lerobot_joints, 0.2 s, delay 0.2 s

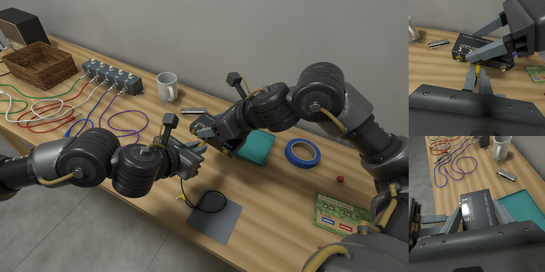R joints 38 68 -22 126 -70 -12 -84, 511 -349 180, 58 40 -71, 57 -82 0, 69. L joints 67 -14 -84 90 -34 -53 -87, 463 -306 159, 49 -71 -50, -82 -57 0, 10. Torso joints 687. Camera 122 -193 605, 63 -23 -75, -29 -96 5
{"right_j1.pos": 38.0, "right_j2.pos": 67.8, "right_j3.pos": -21.8, "right_j4.pos": 125.6, "right_j5.pos": -70.2, "right_j6.pos": -11.8, "right_j7.pos": -83.6, "right_grip.pos": 63, "left_j1.pos": 67.3, "left_j2.pos": -13.7, "left_j3.pos": -83.7, "left_j4.pos": 90.4, "left_j5.pos": -33.5, "left_j6.pos": -53.3, "left_j7.pos": -86.9, "left_grip.pos": 9, "t1.pos": 686.7}

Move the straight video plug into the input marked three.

{"right_j1.pos": 37.6, "right_j2.pos": 67.8, "right_j3.pos": -21.6, "right_j4.pos": 125.2, "right_j5.pos": -69.6, "right_j6.pos": -10.1, "right_j7.pos": -83.4, "right_grip.pos": 45, "left_j1.pos": 68.1, "left_j2.pos": -15.0, "left_j3.pos": -84.8, "left_j4.pos": 86.9, "left_j5.pos": -30.3, "left_j6.pos": -51.2, "left_j7.pos": -88.8, "left_grip.pos": 0, "t1.pos": 686.7}
